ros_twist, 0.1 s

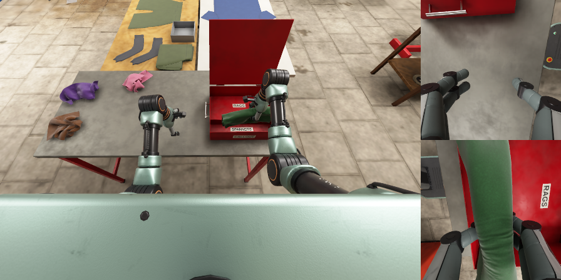R 565 -204 1007, 2 11 -99, 100 1 2, 0, tips 0 -5 142, 12 10 146, -12 8 145. L 531 162 984, 26 -17 -95, -97 -2 -26, 70, tips 0 44 146, 12 -43 147, -12 -42 147. Base. Head 0 63. Camera 118 0 1637, 45 0 -89, 0 -100 0

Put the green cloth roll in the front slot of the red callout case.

right_twist: {linear: {x: 0.002, y: 0.001, z: -0.070}, angular: {x: -0.02, y: 0.01, z: 0.04}}
right_gripper: {position: 0.000}
right_thumb: {thumb_x: 0.000, thumb_y: 0.000, thumb_z: 0.000}
right_index: {index_x: 0.000, index_y: 0.000, index_z: 0.000}
right_middle: {middle_x: 0.000, middle_y: 0.000, middle_z: 0.000}
left_twist: {linear: {x: 0.000, y: 0.000, z: 0.000}, angular: {x: 0.00, y: 0.00, z: 0.00}}
left_gripper: {position: 0.070}
left_thumb: {thumb_x: 0.000, thumb_y: 0.000, thumb_z: 0.000}
left_index: {index_x: 0.000, index_y: 0.000, index_z: 0.000}
left_middle: {middle_x: 0.000, middle_y: 0.000, middle_z: 0.000}
cmd_vel: {linear: {x: 0.000, y: 0.000}, angular: {z: 0.00}}
head: {pan: 0.00, tilt: 0.00}
